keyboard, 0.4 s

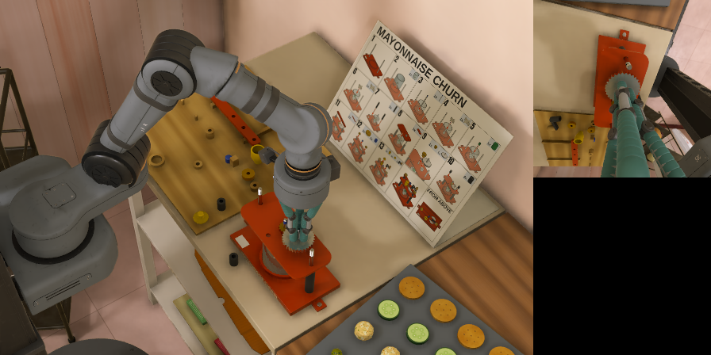R 67 1287 924, 0 100 0, -5 0 -100, 6. Base. Camera 2265, 0 77 64, 100 0 0

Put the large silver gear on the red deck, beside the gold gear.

> f5 i1 e5 x6
